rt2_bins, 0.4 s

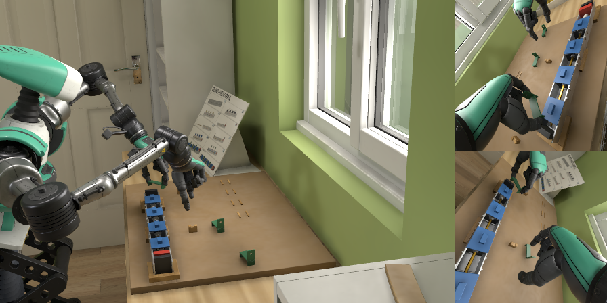R 523 -204 139, 16 -4 -99, 26 97 0, 41, tips 15 9 125, 15 85 126, 6 44 74, -10 40 66, -21 39 59. L 454 33 115, 8 -2 -100, -75 66 -7, 32, tips 14 -14 124, 14 -77 125, 6 -45 63, -10 -43 56, -22 -41 51. Base. Camera 387 -1554 686, 17 94 -30, 98 -19 -4

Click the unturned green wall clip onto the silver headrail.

0 128 128 128 128 128 128 147 128 128 128 128 128 128 128 128 128 128 128 128 128 128 128 120 97 126 128 132 223 211 128 128 128 128 128 128 128 128 128 128 128 128 128 128 128 128 128 128
